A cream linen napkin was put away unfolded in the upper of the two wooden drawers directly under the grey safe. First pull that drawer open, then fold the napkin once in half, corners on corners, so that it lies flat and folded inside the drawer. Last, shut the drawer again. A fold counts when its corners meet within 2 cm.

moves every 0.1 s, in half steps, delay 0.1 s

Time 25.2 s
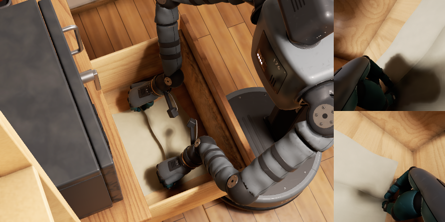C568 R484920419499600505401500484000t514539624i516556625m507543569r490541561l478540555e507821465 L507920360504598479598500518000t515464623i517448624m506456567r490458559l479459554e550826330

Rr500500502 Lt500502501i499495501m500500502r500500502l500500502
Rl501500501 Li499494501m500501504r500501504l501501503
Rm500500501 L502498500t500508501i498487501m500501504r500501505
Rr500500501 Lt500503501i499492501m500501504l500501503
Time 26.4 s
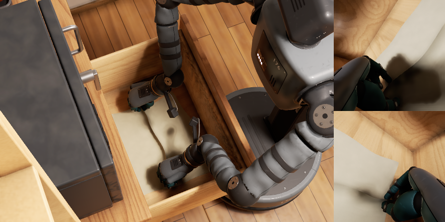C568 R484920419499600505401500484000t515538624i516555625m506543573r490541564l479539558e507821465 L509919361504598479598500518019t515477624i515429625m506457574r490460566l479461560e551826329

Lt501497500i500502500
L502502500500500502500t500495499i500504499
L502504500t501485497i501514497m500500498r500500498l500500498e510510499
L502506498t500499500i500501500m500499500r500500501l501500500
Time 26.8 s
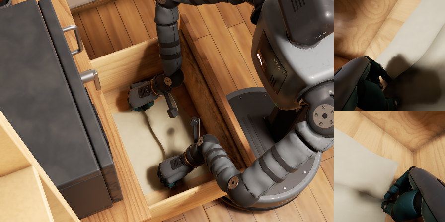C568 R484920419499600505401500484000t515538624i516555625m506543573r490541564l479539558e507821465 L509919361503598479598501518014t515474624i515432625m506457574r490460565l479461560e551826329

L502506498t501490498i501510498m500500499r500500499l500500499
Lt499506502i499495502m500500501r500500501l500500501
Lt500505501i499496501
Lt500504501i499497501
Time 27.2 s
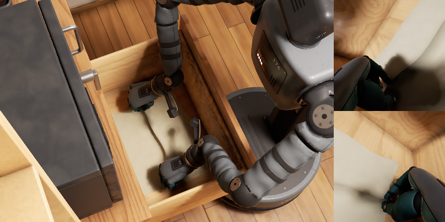C568 R484920419499600505401500484000t515538624i516555625m506543573r490541564l479539558e507821465 L509920361503598479598501518006t515468623i516437625m507457574r491460565l479461559e552828329

L502502500t501496499i501504499
Lt502478493i503521493m500500498r499500498l500500498
Lt505464484i507534483m500500497r500500497
Lt505465482i507532482m500500497r500500497l501500497
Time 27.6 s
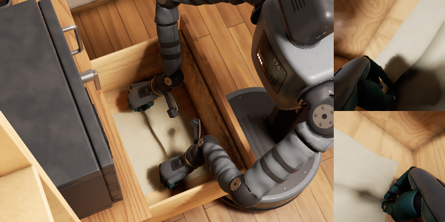C568 R484920419499600505401500484000t515538624i516555625m506543573r490541564l479539558e506821465 L509920361503598479598501518000t516460621i517446622m507457573r490460565l479461558e552828329

Lt503475487i505523487m500500497r500500497l501499497
Lt502481492i503517492m500500497r500500497
Lt501488496i502511496m500500497r500500497l500500498
Lt500496499i500504499m500500497r500500497l500500498
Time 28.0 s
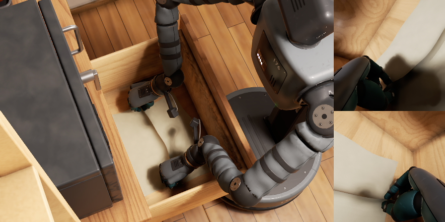C568 R484920419499600505401500484000t515538624i516555625m506543573r490541564l479539558e506821465 L509921361503598479598501518000t516459621i518446622m507456569r490460561l479460555e552828329

Lt499502501i498498501m500500497l500500498
Lt500502501i499498501m500500497r500499498l500499498
L500500498m500499498
Lm500499500r499498501l500500501
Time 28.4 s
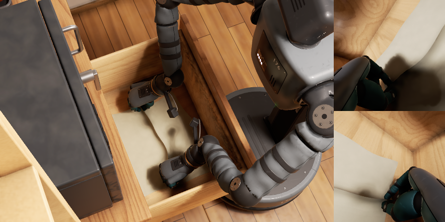C568 R484920419499600505401500484000t515538624i516555625m506543573r490541564l479539558e507821465 L509920361503598479598501518000t515461623i517445624m507456565r490459558l479459553e552828329

Lt500501501m500500502r499499502
Lt500502501i500498501m500501503l500500502
Lm500501503r500501502l501500502
Lm500500503r500501502
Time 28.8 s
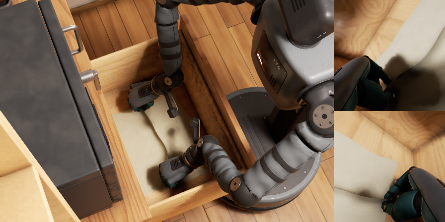C568 R484920419499600505401500484000t515538624i516555625m506543573r490541564l479539558e506821465 L509920361503598479598501518000t515462623i516443624m507456567r490458560l478460554e552828329

Li499498501r500501503l501501502
L502502500498500500500t499503501m499500502
L502500500492500499500t500505501i499495501m499500502r500500502l500500502
L504500499490500499500t500507501i499493501m500501503r500500502l500500502e504510512
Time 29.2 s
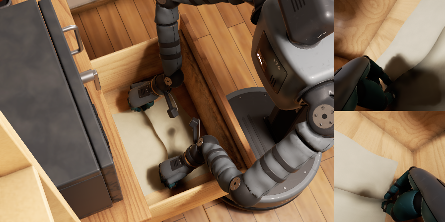C568 R484920419499600505401500484000t515538624i516555625m506543573r490541564l479539558e506821465 L509920361503598478598501518000t515463624i516443625m506457570r490460563l479461557e552828329

Lt500512500i499489500m500500502r500500502
L502498500498500502500t500506500i499495500m500500502r500500502l500500502
L500496500t500511500i500492500m500500502r500500502l500500501
L502494502t500505500i500497500
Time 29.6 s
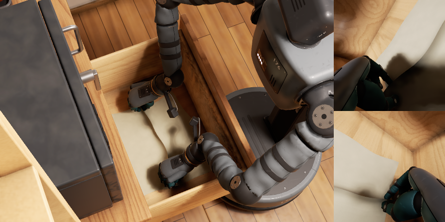C568 R484920419499600505401500484000t515538624i516555625m506543573r490541564l479539558e507821465 L509920360503597474598502518012t515472624i515434625m506457573r490459565l478460559e553829331

L502494500498500502500t500508500i500492500
L500498500499500504500t500503500i500497500
Lt500507500i500493500
L502502500500500502500
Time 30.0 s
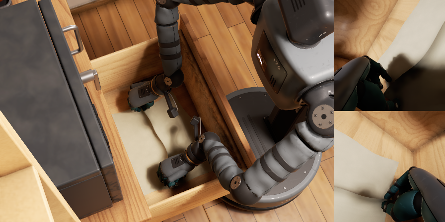C568 R484920419499600505401500484000t515538624i516555625m506543573r490541564l479539558e507821465 L509919361501596474598504517022t515479624i515427625m506457574r490460566l478460559e553829331

L502504500
hold
L500502500
L502504500
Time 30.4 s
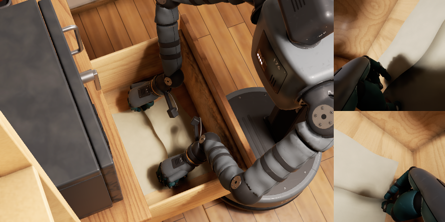C568 R484920419499600505401500484000t515538624i516555625m506543573r490541564l479539558e507821465 L509920360500596474598504517029t515484624i515423625m506457574r490460566l478460559e553829331

Lt501500501
hold
hold
Lt501499500i500501500
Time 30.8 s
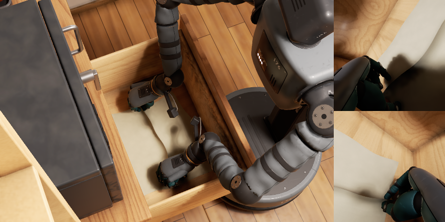C568 R484920419499600505401500484000t515538624i516555625m506543573r490541564l479539558e507821465 L509920361501596474598504517029t514484624i515423625m506457574r490460566l478460559e553829331

L502504498t502490499i501509499m500500498r500500499l501500499
Lt502476495i502522495m500500497r500500497l501500498
Lt504461488i504535488m500500497l501500497
Lt505462485i505533486m500500497r500500497
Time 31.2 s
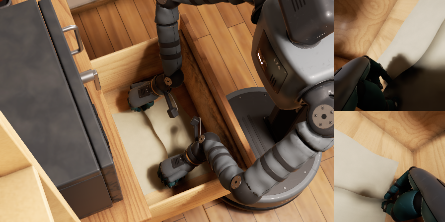C568 R484920419499600505401500484000t515538624i516555625m506543573r490541564l479539558e507821465 L509920360501596474598504518006t515469622i516439622m506457572r490460564l479460558e553829331

Lt499518504i498482505m500500502r500500502l500500502
L502498500500500500500t499523505i498477506m500500502r500500502l500501502
Lt499526504i498474505r500500502l500500502
L502502500t500515502i499492501m500499502r500500501l500500501
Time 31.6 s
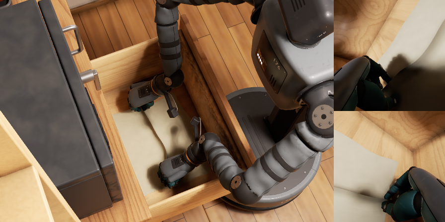C568 R484920419499600505401500484000t515538624i516555625m506543573r490541564l479539558e507821465 L509920360501596474598504517017t514475624i515428625m507457573r490460565l479461558e553830331

Lt501508501i500502500
Li500505500
Lt502504501
Lt502498501i500504500
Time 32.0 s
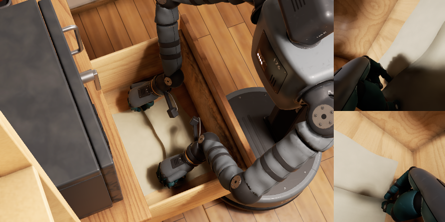C568 R484920419499600505401500484000t515538624i516555625m506543573r490541564l479539558e507821465 L509920360501596474598504517026t513482624i515426626m507456574r490460566l479461559e553829331

Lt502494499i501507498m500500499
Lt503479496i502520495m500500497r500500498l500500498
Lt505466489i505530489r500500497l501500497
Lt504469489i504526490m500500497r500500497
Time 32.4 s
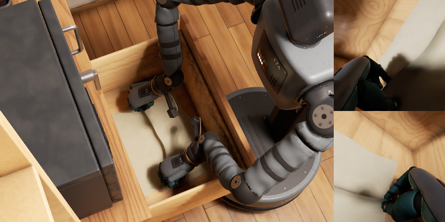C568 R484920419499600505401500484000t515538624i516555625m506543573r490541564l479539558e507821465 L509920360501596474598503517006t515470623i517441623m507456572r490460565l478461558e553829331

Lt499514504i496483505m500500502r500500502l500500502
Lt498518504i492478505r500500502l500500502
Lt498518504i492480504r500500502
Lt499514502i495491501r500500501l500500501
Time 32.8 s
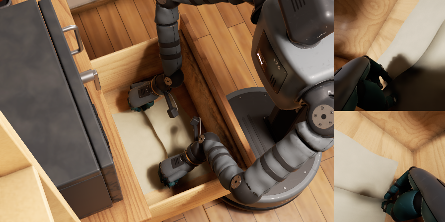C568 R484920419499600505401500484000t515538624i516555625m506543573r490541564l479539558e507821465 L509920361501596474598504517012t514471623i515431625m507456573r490460565l479461559e553830331

Lt501503501i500503500
Lt501498501i501507500
Lt502494500i502507499
Lt503480495i503518495m500500498r500500498l501500499
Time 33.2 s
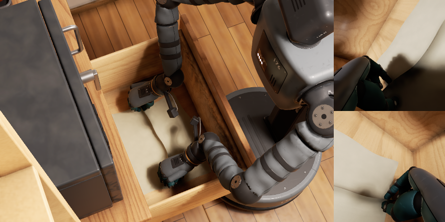C568 R484920419499600505401500484000t515538624i516555625m506543573r490541564l479539558e507821465 L509920361501597474598504517015t513474625i515432626m507456574r490460566l478461559e553829331

Lt505467488i505529488m500500497r500500497l501500497
Lt505469487i505527488m500500497r500500497
Lt500512503i498489503m499500502r500500502l500500502
Lt500514504i498487504r500500502l500500502
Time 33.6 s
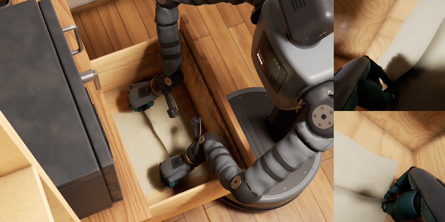C568 R484920419499600505401500484000t515538624i516555625m506543573r490541564l479539558e507821465 L509921360501596474598504518000t515460621i517445622m507456571r490460563l479461557e553830331

Lt501502501i500498501m500500502
Lt502490497i502512496m500500497r500500497l500500498
Lt502481493i503521492l501500497
Lt502484494i502514495m500500497r500500497
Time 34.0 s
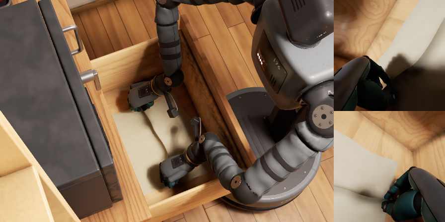C568 R484920419499600505401500484000t515538624i516555625m506543573r490541564l479539558e507821465 L509920360501596474598504517000t516460622i517445622m506456572r490460564l479461558e553830331

Lt500510503i499492504m500500503r500500502l500500502
Lt499511503i498490504m500501504r500499503l500500502
Lt499513503i498489503
Lt500511502i499492501m500500501r500500502l500500501
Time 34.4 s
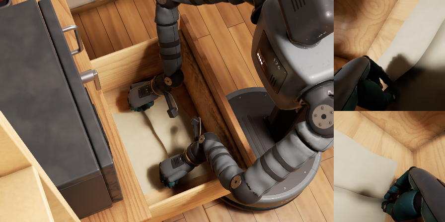C568 R484920419499600505401500484000t515538624i516555625m506543573r490541564l479539558e507821465 L509920361501596474598504517003t515465624i515439626m506457574r490460565l479461558e553830331

Lt501509502i500497500l500500501
Li500502500
hold
Rt500503500i500499500 Lt501501501i500505499
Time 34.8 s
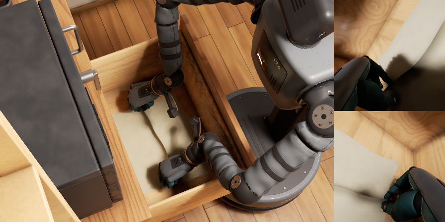C568 R484920419499600505401500484000t515538624i516555625m506543573r490541564l479539558e507821465 L508920360501596474598504517009t514470625i515435626m506456574r490460566l479461559e553829331

R502500502t502515495i503487495m500500499r500500499l500500499 L506502499501500496500t501495500i501508499
R502496500t504529487i506473486m501500497r500500497l500500498 L504500499501500492500t501494500
Rt506539477i508463475l501500497 L502498500501500494500t501494500i501505500
Rt505539476m500500497r500500497 Lt501494499i501505500
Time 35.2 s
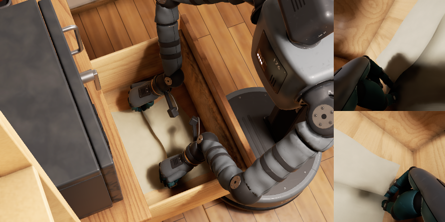C568 R485920419500600505401500484000t515540624i517553625m506543571r490541563l478539557e507821465 L509920361504597474598500517001t515465625i516443625m506456574r490460566l479461559e553829331

R500498500m500500497r500500497l501501498 Lt500494500i500505500
Ri508463475m500500497l500501498 Lt500495500i500505500
Rt506539476m500500497r500501497l500501498 Lt500495500i501506499
Rm500500497l500500498 Lt500492499i501507498
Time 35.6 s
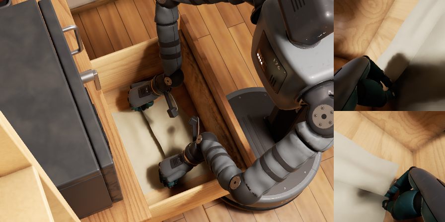C568 R484920419499600505401500484000t515540623i517553624m507544567r490541560l479540554e506821465 L509920361505597475598500517000t515461625i516446626m506456574r490460566l479461559e553829331

Ri508463475m500500497r500501498l500501498 Lt501491497i502509497
Rt507539476r500501498 Lt503474489i505526489m500500498r500500498l500500498
Rm500501498l500501499 Lt506461478i509541476m500500497r500500497
R502494500r499501499l500501499 L502496500t507455472i510545469m500500497l501500497
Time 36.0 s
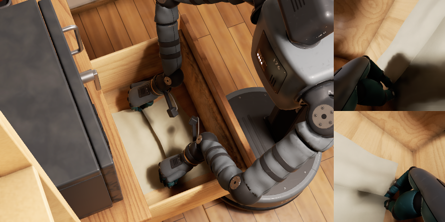C568 R484920420500600505401500484000t511543622i517553624m507544564r490542557l478541552e506821465 L509920361505597475598500518000t515461626i516447626m506456573r490460565l479461558e553829331

R502484500t510537478 L502486500i510544470m500500497r500500497
R502474500 L500476498m500500497r500500497l501499498
R500470500 L500470498m500500497r500500497l501499498
R500470500 L502470498m500500497r500500497l500500498
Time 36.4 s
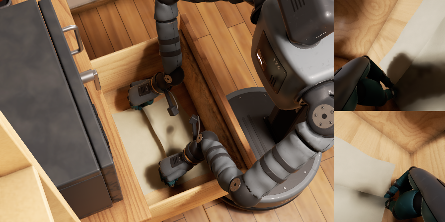C568 R485916419499600505401500484000t509544622i517552624m507545563r490543556l478542551e506819466 L509916360505597475598500517000t514460625i516446626m506456569r491460562l479460555e552827329

R500472500 L502472498m500500497r500500497l500500498
R502478502t516526484i505480485 L502478498m500500497l500500498
Rt510516490i500499501m500498500 Lm500500497r499499498l500499498
R502496500
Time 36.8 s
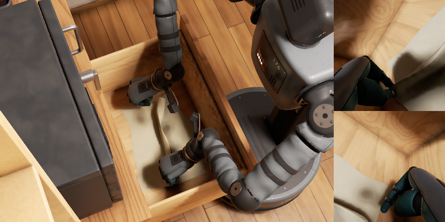C568 R485911420499600505401500484000t509560614i522524608m507547562r490543556l478542551e505816469 L509911360505597475598500518000t514460625i516446626m506456565r491460559l479460553e552824326

Rt505482510i494527516m500497512r500498510l501497509 Lm500499498r500499498l500499499
Rt505482510i495524515 Lr500499499l500499499
hold
Rt506492504i498511505 Lr500499499
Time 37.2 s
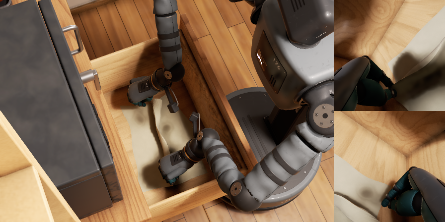C568 R485911420499600505401500484000t509551620i519539620m506544573r490540565l479539559e505816469 L509911360505597475598500518000t514460625i516446626m506455563r490459557l478459551e552824326

R500500498t506495503i498509504m500500499r500500498l500500498 Lr500499499
R498500498t506495502i499508503m500500497r500500497 Lr500498499
Rt506493503i499510504l501500497
Rt506493503m500499499l501500499 L502498500
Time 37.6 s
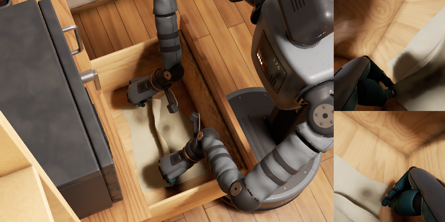C568 R484911419499600505401500484000t508550621i519540621m506544572r490541564l478539558e505816469 L509911360505597475598500517000t514460625i516446626m506455563r490457556l478458551e552824326

Rt506498502i500506503m500499499r500500499l500501499 Le492496503
Rt506494502i500509503
Rt505494502m500500501r500500501l500500501
Rr500500502
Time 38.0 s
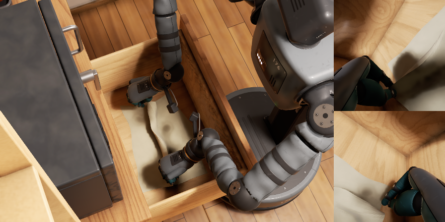C568 R484911419499600505401500484000t508549621i519542622m506544571r490541563l478540557e505816469 L509911360505597474598500517000t514459625i516446626m506455563r490457556l478458551e551824326

Rt505499501i501505502m500500499r501500500l501500500
Rt504499501i501504502m500500498r500500498l500501498
Ri501504502m500500497
Ri501504502r500501498
